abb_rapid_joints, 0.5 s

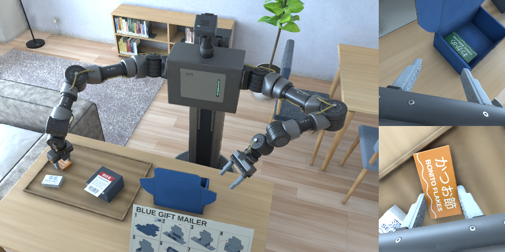R joints 104 51 -134 69 -70 11 41, 515 -605 29, -9 -19 -98, -91 41 0, 53. L joints 101 56 -109 127 -34 -14 -78, 522 190 144, 46 -56 -70, -77 -63 0, 70. Torso joints 651. Base. Camera 1356 199 1227, -71 -15 -69, -22 98 1
T_ROB_R: MoveAbsJ [104.3,51.4,-134.3,69.0,-70.0,10.8,41.1], vmax, fine, tool0;
T_ROB_R: g_MoveTo 53.1;
T_ROB_L: MoveAbsJ [101.2,56.5,-109.2,127.0,-33.9,-14.1,-77.6], vmax, fine, tool0;
T_ROB_L: g_MoveTo 70.1;
Set_torso [651.5];
Set_base [0.0,0.0,0.0];

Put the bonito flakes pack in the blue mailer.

T_ROB_R: MoveAbsJ [109.3,51.7,-133.7,70.4,-75.1,11.4,40.3], vmax, fine, tool0;
T_ROB_R: g_MoveTo 43.4;
